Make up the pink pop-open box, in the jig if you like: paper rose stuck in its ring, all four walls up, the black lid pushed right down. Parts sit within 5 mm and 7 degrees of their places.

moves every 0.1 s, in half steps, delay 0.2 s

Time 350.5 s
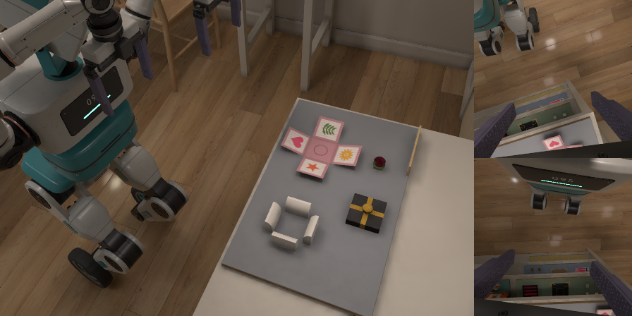C552 R419693448500600500556500583128e356647413 L472700503500600500556500583128e437658565

hold
B503500504
B512500514
B525501528
L504502501 B537501542
B547502553
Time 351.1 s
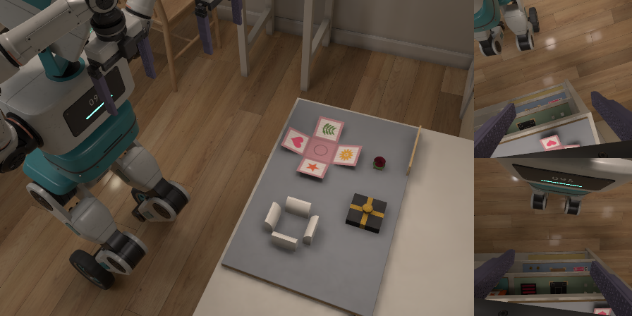C552 R422693448500600500553500585128e359647412 L474699505500600500553500585128e437658565

R502500500 B554503561
B559504567
R502502502 B562504571
L500500502 B562504572
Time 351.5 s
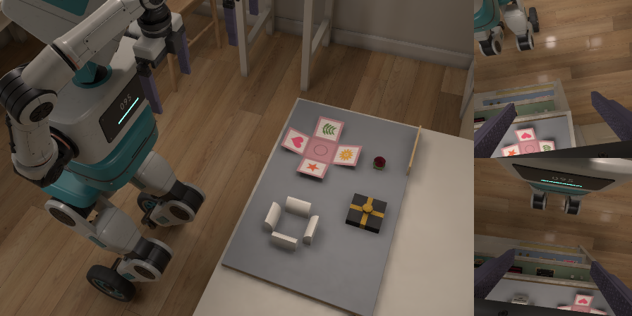C552 R448693449500600500538500592128e389647403 L489700514500600500538500592128e442659567

B560504569
B556504564
B549503556
B540502546
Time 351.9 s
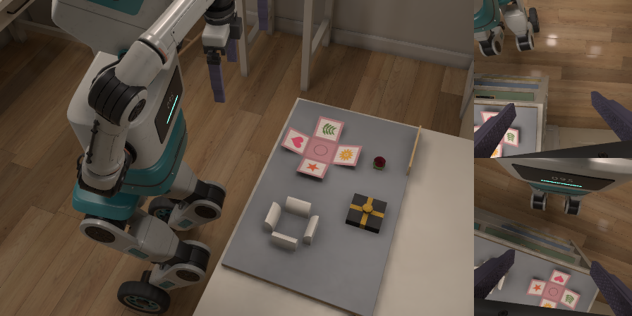C552 R479693458500600500517500599128e431647400 L505700530500600500517500599128e447659572

B529501534
L498500498 B517500521
B506500508
R496498498 L498498498
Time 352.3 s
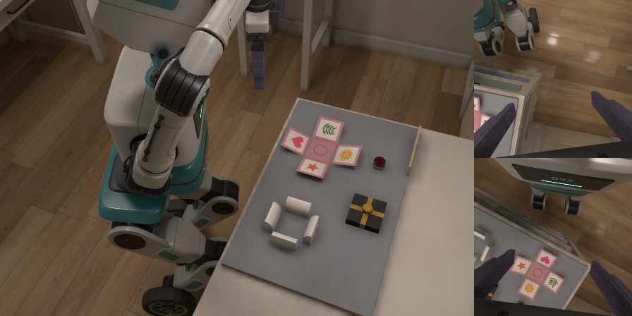C552 R497693466500600500504500600128e460647403 L513700541500600500504500600128e450659575

R498498498
hold
hold
hold
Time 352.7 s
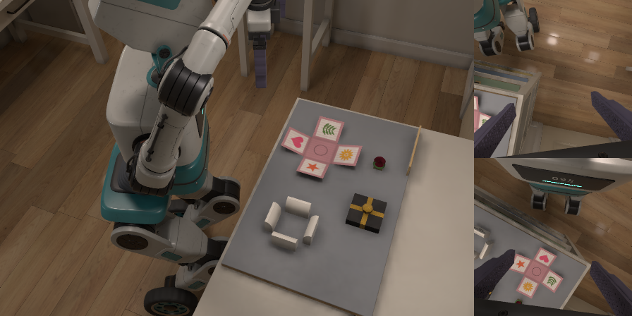C552 R497693466500600500503500600128e462647404 L512700542500600500503500600128e451658575

R502502498500500500460
R517510494500502500460
R536522486500506500460
R559536477500508500460
R574544471500510500460e532518490
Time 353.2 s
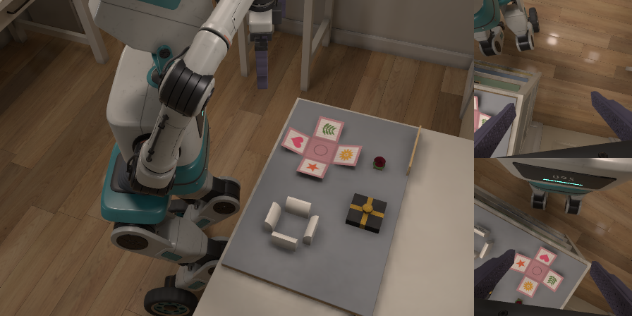C552 R499694466500600500504500600123e463648403 L512700542500600500503500600128e451658575

R578548470500512500460e533520492
R580550470500512500460e537522493
R582550470500512498468e539524495
R580550470500512498500e538526499
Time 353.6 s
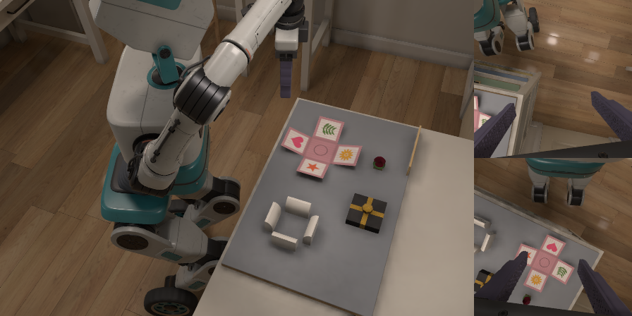C552 R514703460499600500512500599074e471652401 L513700542500600500503500600128e451659575

R580548470500512500500
R580548470500512500500
R580550470498512498500
R580550470498512498500
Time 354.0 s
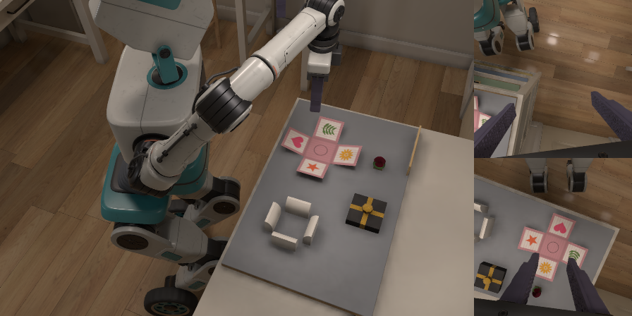C552 R532714453499600500521500598041e480658401 L512700542500600500503500600128e451658575

R580550470500512498500e538540515
R581552468500512498500e538542519
R578554472500510498500
R574558473500510498500
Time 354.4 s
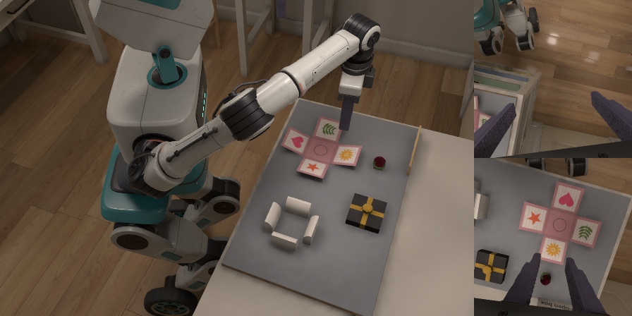C552 R550725446499600500530500595042e490667403 L513700542500600500503500600128e451659575

R568564474498510498500e542568519
R559566477498508498500
R540560485
R519546494
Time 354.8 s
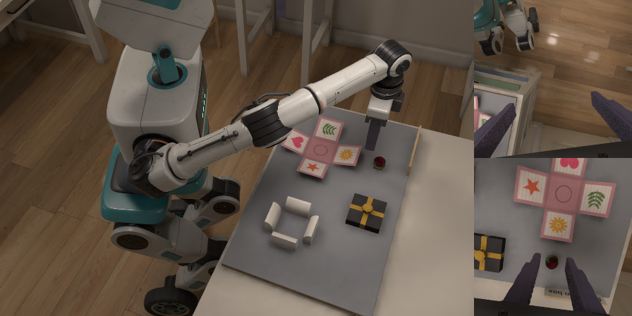C552 R567738440500600500538500593042e500681408 L513700542500600500503500600128e451659575

R506522499
R502506498
hold
hold
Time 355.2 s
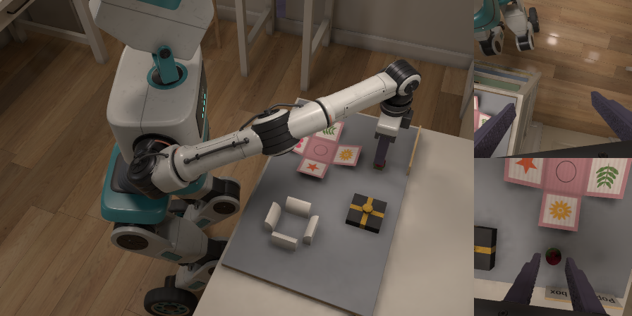C552 R572749438500600500539500592042e503688410 L513700542500600500503500600128e451659575

R500518502
R499538504502500500485
R500540502
R502530500500500500500
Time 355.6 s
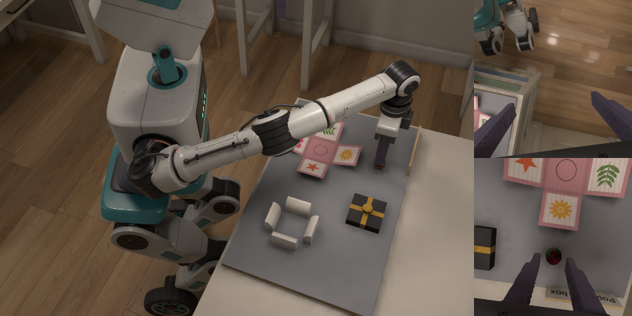C552 R572750438500600500539500592042e503689409 L512700542500600500503500600128e451659575

R500516500
hold
hold
hold
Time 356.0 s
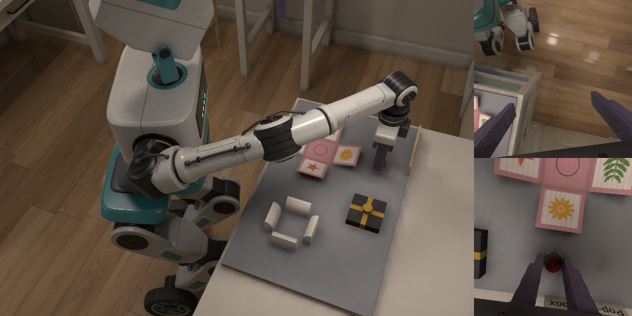C552 R572757438500600500539500592031e504690407 L512700542500600500503500600128e451659575

hold
hold
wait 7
R494482503
R483464508
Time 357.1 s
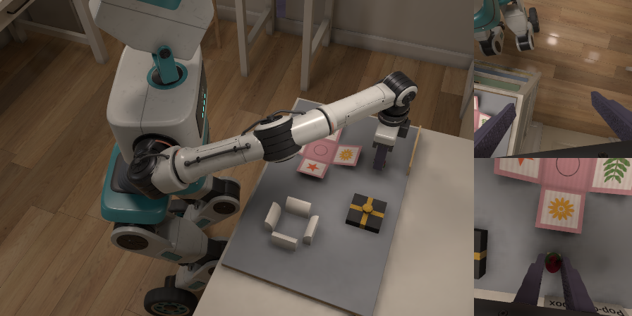C552 R572757438500600500539500592027e504690407 L513700542500600500503500600128e451659575

R457464519
R430478529
R413490537
R406496540
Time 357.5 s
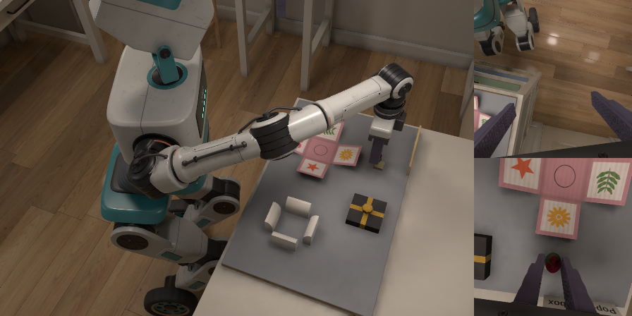C552 R567751441500600500539500592027e501685404 L513700542500600500503500600128e451659575

R404500542
R406504538e472462486
R428510529e479474493
R453516520e490488497
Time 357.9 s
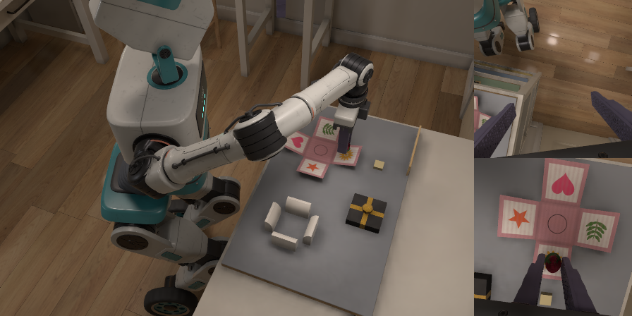C552 R547750449501600500539500592027e494674396 L513700542500600500503500600128e451659575

R478512511
R494504503
hold
hold
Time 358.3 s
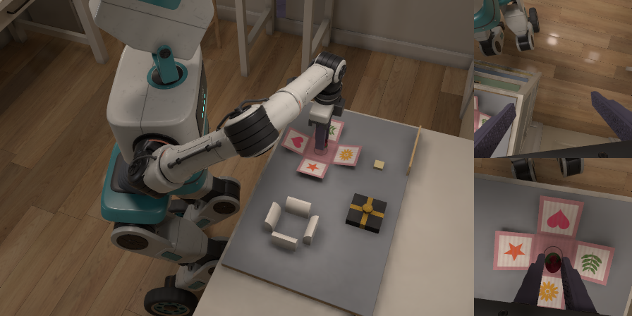C552 R536752454501600500539500592027e491670395 L513700542500600500503500600128e451658575

R500518500
R500534500
R500534500
R500524500
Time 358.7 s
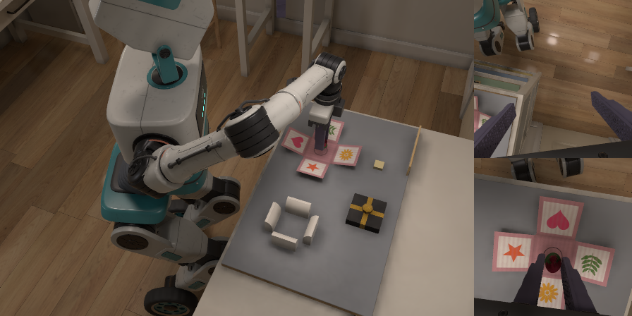C552 R535754454500600500539500592027e491671395 L512700542500600500503500600128e451658575

R500512500
hold
hold
hold
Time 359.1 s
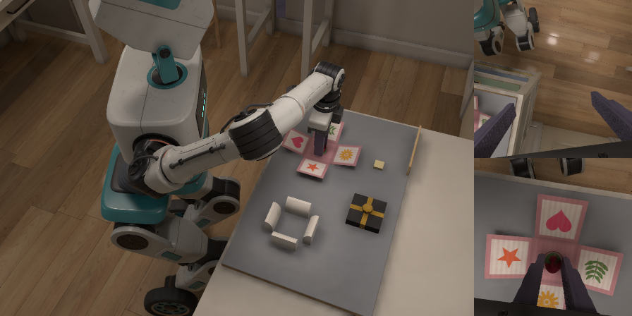C552 R535759454500600500539500592028e493672395 L512700542500600500503500600128e451658575

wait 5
R500478500
R499454496
R494438481e476476485
R486434464e468472470
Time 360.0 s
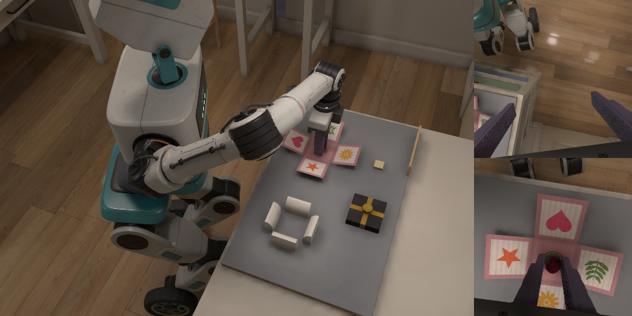C552 R535758454500600500539500592027e492672395 L513700542500600500503500600128e451658575

R476452438e463478445
R466476419e459486426
R461492408500500502500e454496418
R462496406e452502419
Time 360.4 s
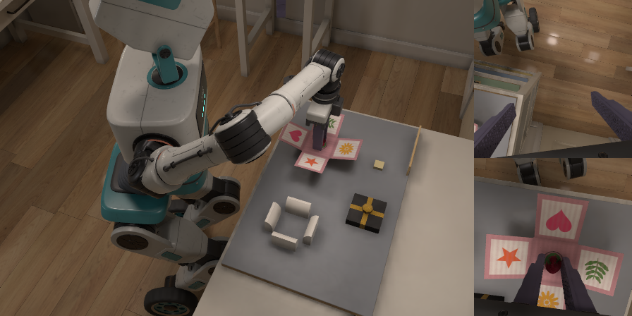C552 R532745446500600500539500592027e486667388 L512700542500600500503500600128e451658575

R462500406e448508421
R462500406e452526415
R462500406e453542413
R462500406e452552417
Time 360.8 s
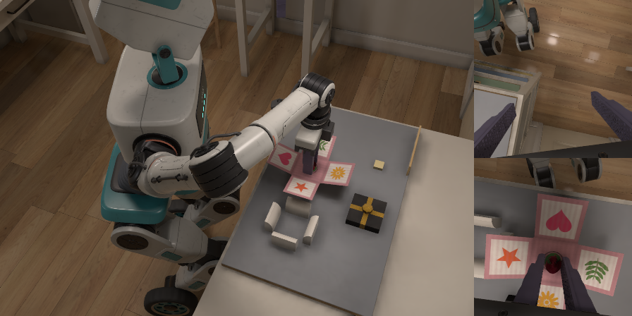C552 R524744425500600501539499592027e474667369 L513700542500600500503500600128e451658575

R463502409e451556423
R465504413
R474510432
R483516458
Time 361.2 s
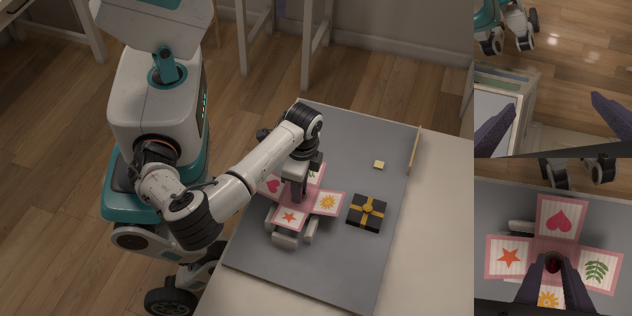C552 R515744404500600501539499592027e463678350 L512700542500600500503500600128e451658575

R492512481
R499504494
hold
hold
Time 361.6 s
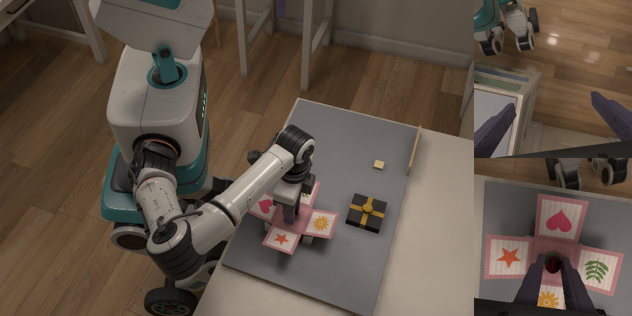C552 R511747394500600501539499592027e457685342 L513700542500600500503500600128e451658575

R500512500
R500526500
R500532498
R500532498e505524491
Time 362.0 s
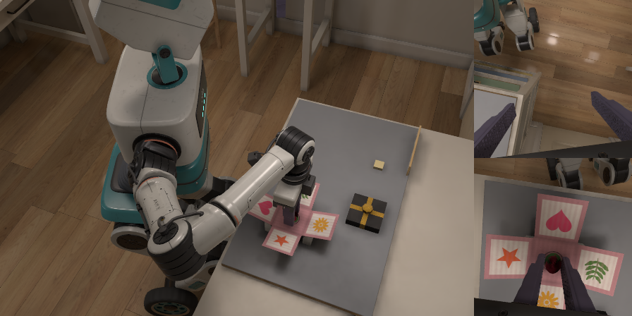C552 R511749394499600500539500592027e457686342 L512700542500600500503500600128e451658575

R500532500
R500532500
R500532500
R500530500
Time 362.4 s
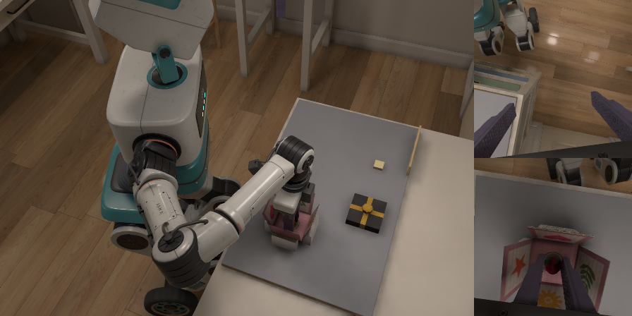C552 R511755394499600500539500592027e458690341 L512700542500600500503500600128e451658575

R500518500
hold
hold
hold
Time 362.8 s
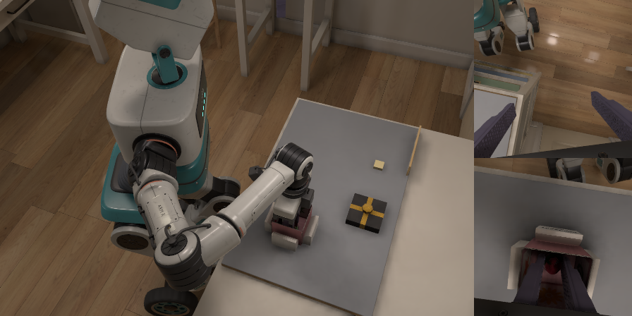C552 R511760394500600500539500592027e458692340 L512700542500600500503500600128e451658575

R500500500
hold
hold
hold
R500500500500500500508
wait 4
